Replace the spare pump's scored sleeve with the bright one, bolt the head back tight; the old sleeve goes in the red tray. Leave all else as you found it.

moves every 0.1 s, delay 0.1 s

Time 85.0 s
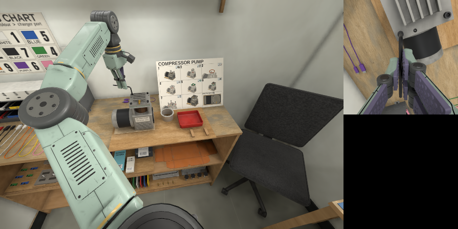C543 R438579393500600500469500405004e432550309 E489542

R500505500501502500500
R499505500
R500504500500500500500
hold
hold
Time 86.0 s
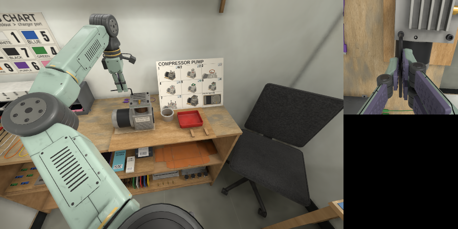C543 R439580385499600501552501415004e426550302 E489542

R512500486499441499500
R515500490499443499500
R517500493500443499500
R518500497500442499500
R519500500500441499500
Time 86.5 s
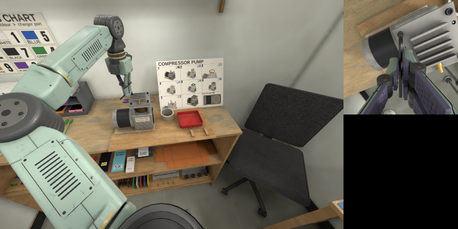C543 R447580381500600500600500504004e424546297 E489542

R518500505500442500500
R517500508500441500500
R514500511500443499500
R512500514501442499500
R508500516501442500500
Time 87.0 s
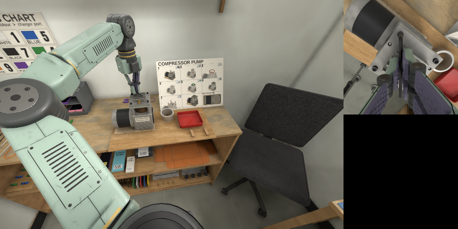C543 R455580386500600499543501590004e431540301 E489542

R505500517501443500500
R501500518501442500500
R497500519501441500500e512503516
R493500517501442501500e509507514
R491500514501447501500e509502511
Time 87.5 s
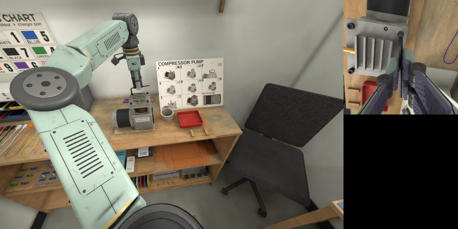C543 R454580395500600500449500586004e438539308 E489542

R494497508501470500500
R499494501501497500500
R505494493501526501500
R508497487500546501500
R507500484499555500500
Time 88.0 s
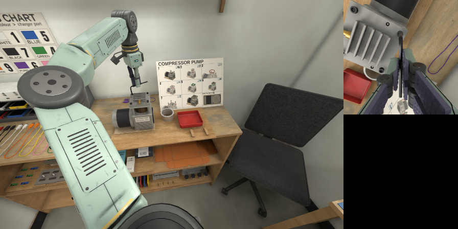C543 R455578394500600501457499590004e437538307 E489542

R503501482499558500500
R499500482499557500500
R496499483500557500500
R493500484500557500500
R489500486499557500500
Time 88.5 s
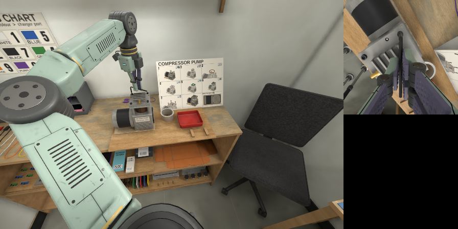C543 R454578385500600501559499581004e429541301 E489542

R487500489499556500500e490506492
R485501492499558500500e492505493
R483500495500558500500e492509495
R483500499500556500500
R482500502500557500500
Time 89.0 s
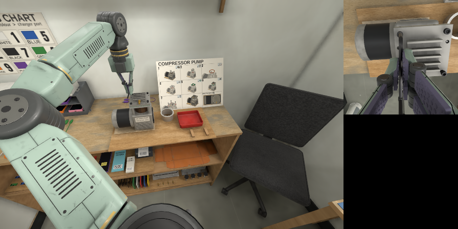C543 R445578381500600500599500488004e425546298 E489542

R483500506500556500500
R486500510500556501500
R488500513500558501500
R491500515500557501500
R493500516501557500500
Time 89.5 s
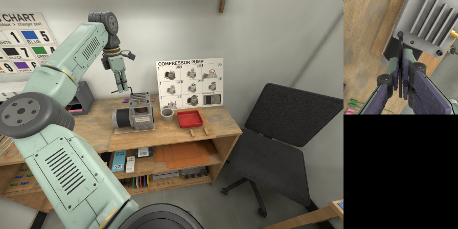C543 R438578387500600499538499408004e427549303 E489542

R498500518501557500500
R501501517500553500500
R502502511500534501500
R501503503501512501500
R499504500
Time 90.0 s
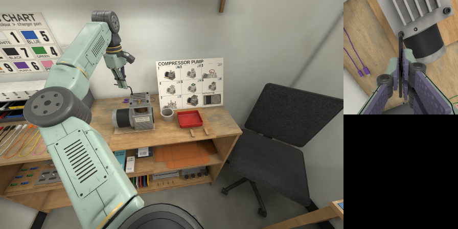C543 R438579393500600500467500406004e432550309 E489542

R499505500e498498498
hold
R500501500500500500500
hold
hold
R499500492500477500500
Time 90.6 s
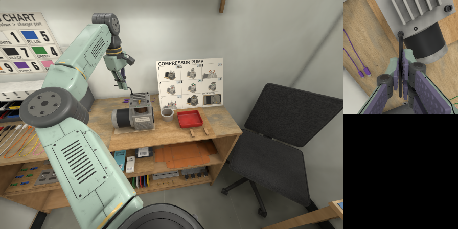C543 R437580393500600500471500404004e431550308 E489542

R499500485500453500500
R502500482500444500500
R505500482499442499500
R509500484499441499500
R512500487499443499500
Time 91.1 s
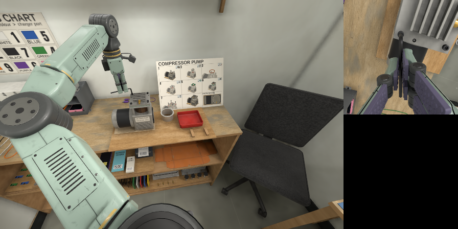C543 R440580384500600500569501427004e425548300 E489542

R515500489499442499500
R517500493500442499500
R519500497500441499500
R519500500500441499500
R518500505500443499500
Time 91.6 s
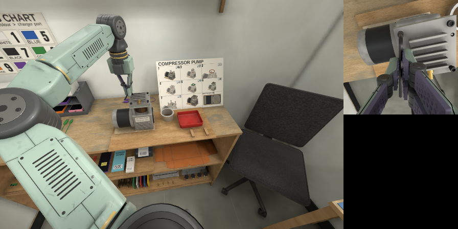C543 R449580381500600500597500526004e426542297 E489542

R517500508500443500500
R514500512500441500500
R512500514501442500500
R508500516501443500500e510501513
R505500518501442500500e510505515
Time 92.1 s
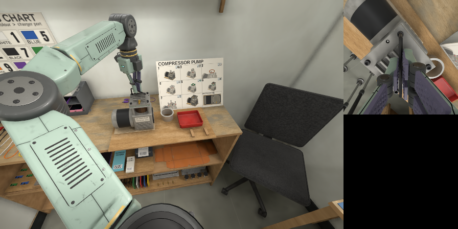C543 R455580387500600499533501594004e432538302 E489542

R500500518501443500500e512501514
R497500518501441500500
R493500517501442500500
R491500515501446501500
R494497508501469501500
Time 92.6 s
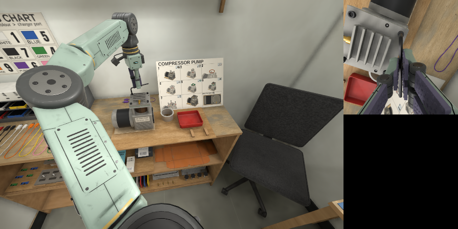C543 R453580397500600500430500571004e440538309 E489542

R499494501501497501500
R504493493501526500500
R508497487500547500500
R507500484499556500500
R504501483499556500500
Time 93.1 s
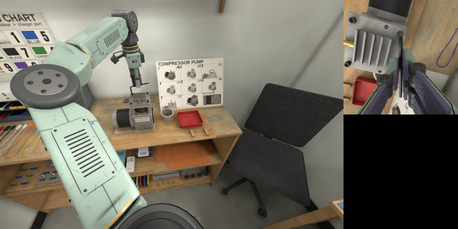C543 R455578392500600501478499598004e437537306 E489542

R500500482500557500500
R496500482500556500500
R492500483499557500500
R489500486499558500500
R487500489500557500500
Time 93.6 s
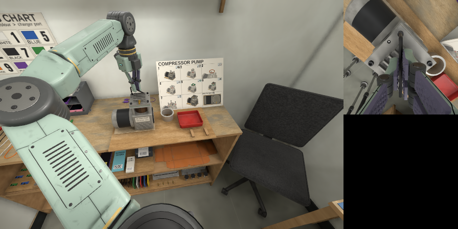C543 R452578383500600500581500558004e428541300 E489542

R484500492500557500500
R483500495500557500500e493507496
R482500499500557500500
R483500502500557501500
R483501506500557501500
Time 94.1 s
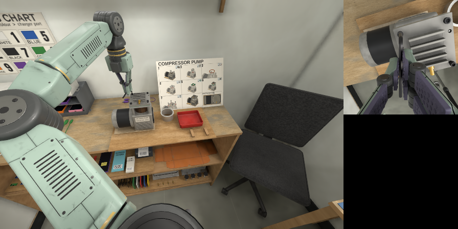C543 R443578382500600500591500458004e425546298 E489542

R485500510500558501500
R487500513500557500500
R491500515500557500500
R494501516500557501500
R498500518501557501500
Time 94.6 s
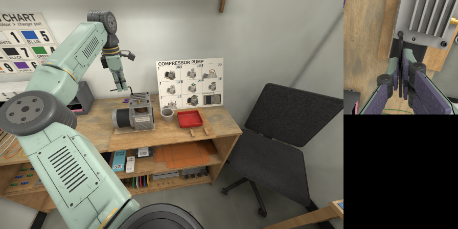C543 R437578389500600500507500400004e428549305 E489542

R501500517501554500500
R502502511500534500500
R500503504
R500504500501502501500
R500505499
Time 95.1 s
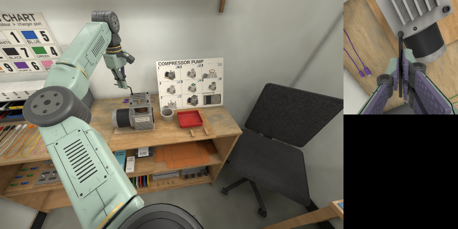C543 R438579393500600500467500406004e432550309 E489542

R500504500
hold
hold
R499501492500476500500
R499500485500452500500
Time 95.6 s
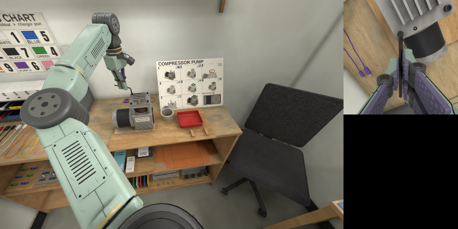C543 R437580391500600501490501401004e430550307 E489542

R502500482500442499500
R505500482499442499500
R509500484499442499500
R513500486499442499500
R515500489499442499500
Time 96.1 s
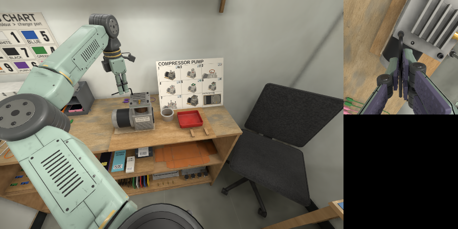C543 R441580382500600500583501444004e424548299 E489542

R517500493499442499500
R518500497500443499500
R519500500500442499500
R518500505500442499500
R517500508500442500500
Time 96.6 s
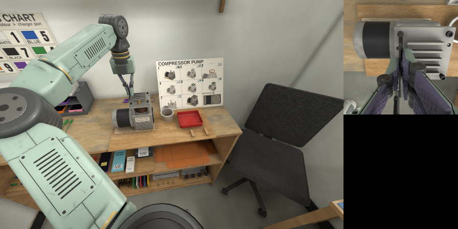C543 R450580382500600500593500537004e427542298 E489542

R514500512500443500500
R512500514501442500500
R508500516501442500500
R505500517501443500500
R500500518501443500500e513498512
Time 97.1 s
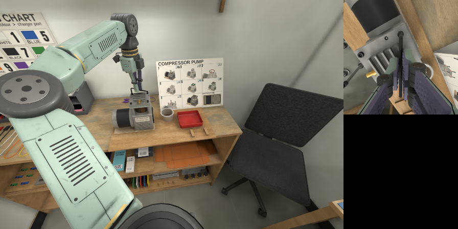C543 R456580389500600499511501599004e435537304 E489542

R497500518501443500500
R493500517501442500500
R491500515501447501500
R494497508501470501500
R499494501500497501500
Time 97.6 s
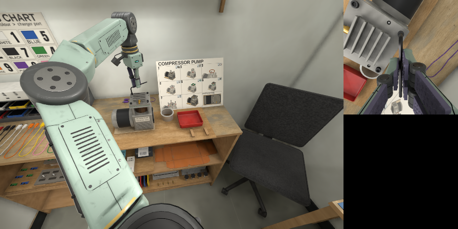C543 R453579397500600500429500570004e441536309 E489542

R505493493501526501500
R508497487500546500500
R506500483499555500500
R503501483499557500500
R500500482500558500500
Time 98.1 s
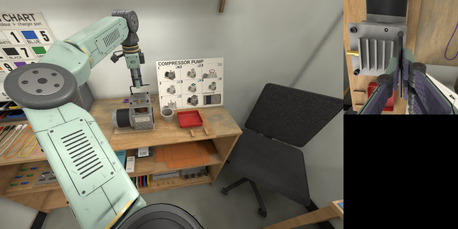C543 R455578390500600500509500600004e436536304 E489542

R497500482500557500500
R492500484499557500500
R489500486499558500500
R486500488499558500500
R484500491500558500500
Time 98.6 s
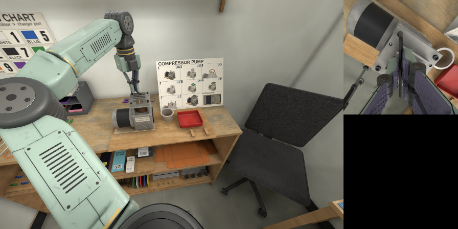C543 R451578382500600500587500550004e428541298 E489542

R483500495500557500500
R482501499500557500500
R483500503500557500500
R484500506500557501500
R486500510500558501500
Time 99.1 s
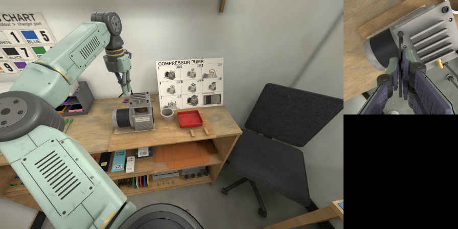C543 R442578382500600500585500448004e425547298 E489542

R487500512500556501500
R490500515500556500500
R494500517500557500500
R498501518501558501500
R501501517501554501500
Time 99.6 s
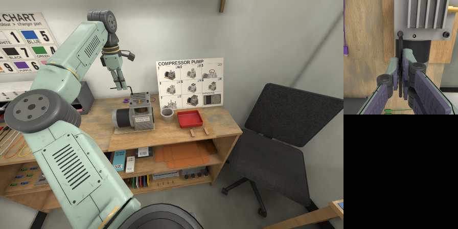C543 R437578391500600500486500401004e430549306 E489542

R501501511500534501500
R500503504
R500505500501502500500
R500505499
R500503500
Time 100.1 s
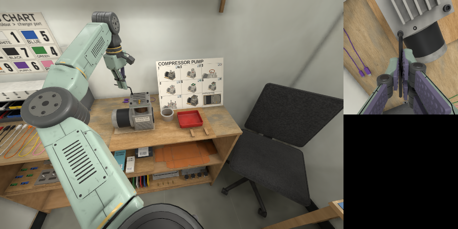C543 R437580393500600501467501406004e431550308 E489542

hold
hold
R499500493500476500500e494492490
R499500485500452500500e489487483
R502500481500443500500
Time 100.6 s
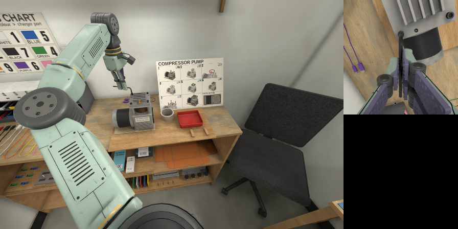C543 R437580390500600501501501400004e429548304 E489542

R505500482499442499500
R509500484498443499500
R512500486499443499500
R515500490499443500500
R517500493499443499500e500494495
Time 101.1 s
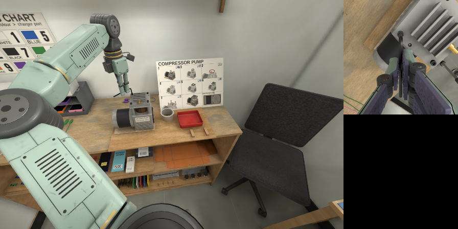C543 R442580382499600500588500453004e425543297 E489542

R518500497500442499500e502494499
R519500500500442500500e505492501
R518500505500443500500
R517500508500442499500
R514500512501442499500
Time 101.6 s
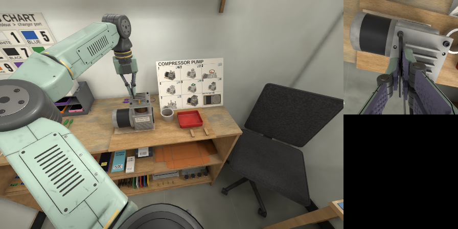C543 R452580383500600499584501555004e429539298 E489542

R512500514501441500500e511496511
R508500516501443500500e508507515
R505500518501443500500e510506516
R501500518501442500500
R497501518501442500500
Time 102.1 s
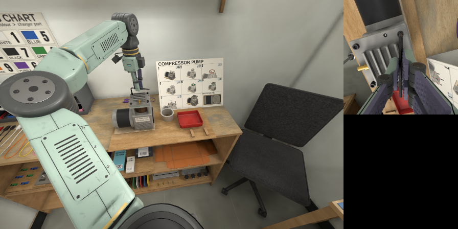C543 R455580392501600500479500598004e435539306 E489542

R493500517501442500500
R491500515500447500500
R494497508500469501500
R499494501501496501500
R505493493501526501500
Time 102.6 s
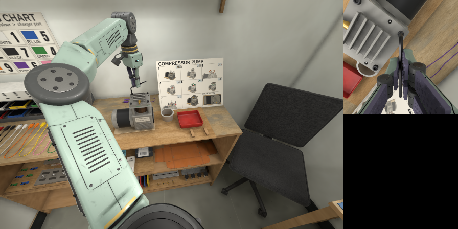C543 R453578396500600501434500575004e440537309 E489542

R507497487500546500500
R506500484500555500500
R504500482500557500500
R500500482499558500500
R496500483499556500500
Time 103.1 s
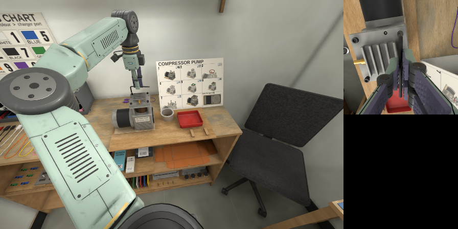C543 R455578389500600501520499598004e433538303 E489542

R493501484499557500500
R489500485500557500500
R486500488500558500500
R484500492500557500500
R483500495499557500500
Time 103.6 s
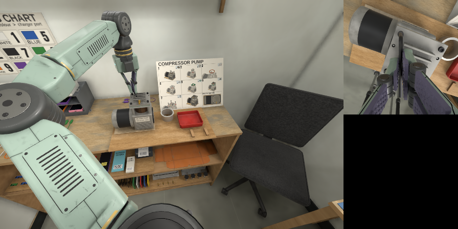C543 R448578381500600500598500520004e426543298 E489542

R482500499500557500500
R483500503500557500500
R483500506500558501500
R485501510500557501500
R487501513500557500500
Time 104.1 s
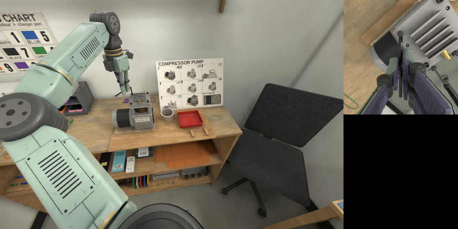C543 R440578383500600500572500431004e425548300 E489542

R491500515501557500500
R494500517501558501500
R498500518501557501500
R501500517500553501500
R501501511500535501500
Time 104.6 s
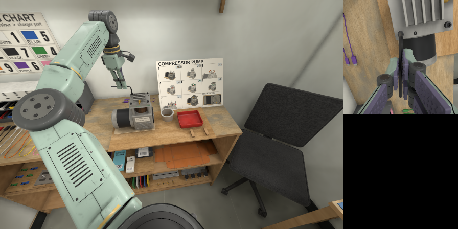C543 R437578393500600499471500404004e432550308 E489542

R501503503
R500505500501502500500
R499505500
R500504500
hold
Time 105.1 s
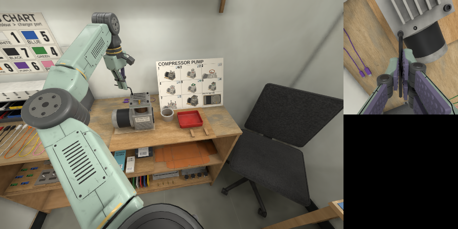C543 R437580393500600500466500406004e431551309 E489542

hold
R499501492500476500500
R499500485499452500500
R502500482499443500500
R506500482499441500500
R509500484500442499500
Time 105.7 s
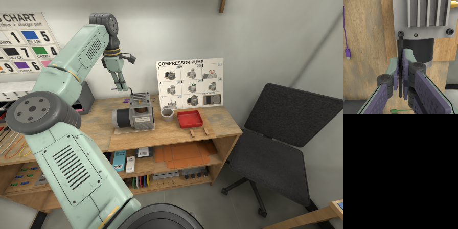C543 R438580387499600500532501405004e426550302 E489542

R512500486500442499500
R515500490500443499500
R518500493499442499500
R518500497500443499500
R519500500500442499500
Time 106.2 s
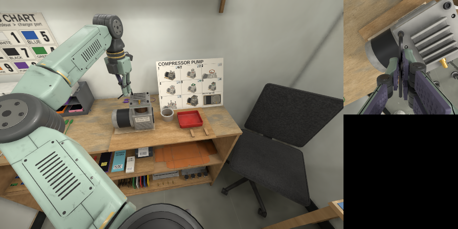C543 R446580381499600500600501494004e425545298 E489542

R518500505501441499500
R517500508501442499500
R514500512500442499500
R512500514500443500500
R508500516501443500500
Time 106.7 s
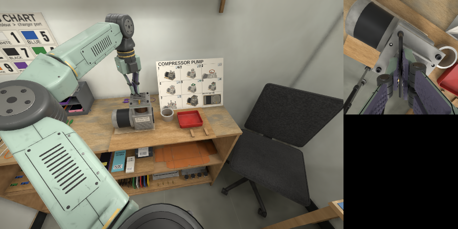C543 R454580385500600499552501585004e431540301 E489542

R505500518501442500500
R500500519501443500500
R497500518501442501500
R493500517501441501500
R491500515501446500500
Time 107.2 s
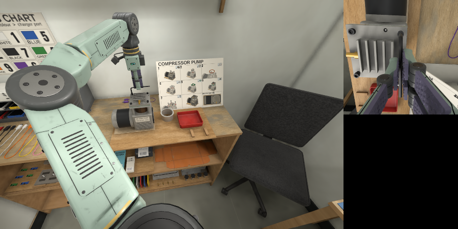C543 R454580395500600500449500586004e439536308 E489542

R494497508501470500500
R499494501500497501500
R504494493500525501500
R508497487500546500500
R507500483500556500500
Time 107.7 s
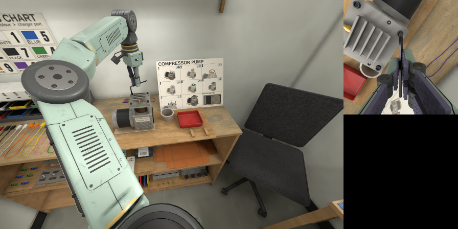C543 R455578394500600500458500591004e439536307 E489542

R504500483500557500500
R500500482500558500500
R496500482499557500500
R492500484499557500500
R489500486499557500500
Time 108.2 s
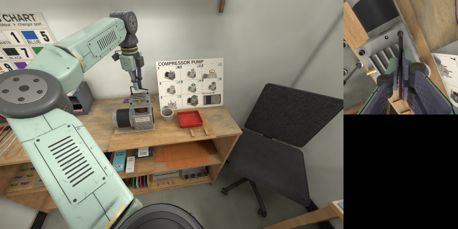C543 R454578386500600500550500586004e430539300 E489542

R487500489500556500500
R484500491500557500500
R483500495499557500500
R482501499499557500500
R483501503500557500500
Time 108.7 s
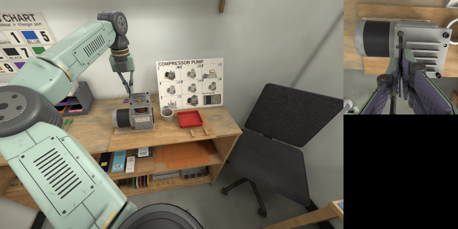C543 R446578381500600500599500489004e425544298 E489542

R483500506500558500500
R485500510501558501500
R487500513501557501500
R490500515500558501500
R494500517500558501500
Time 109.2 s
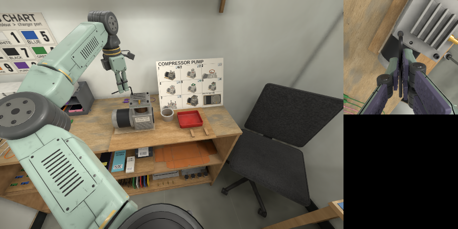C543 R438578387500600500538500407004e427549303 E489542

R498501518500557500500
R501501517500554500500
R501502511501534500500
R500502504501513501500
R499504500
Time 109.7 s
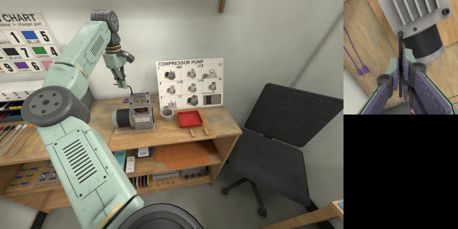C543 R437579393500600500467500406004e432550309 E489542

R500505499
R501504500
hold
hold
R499501492500476500500
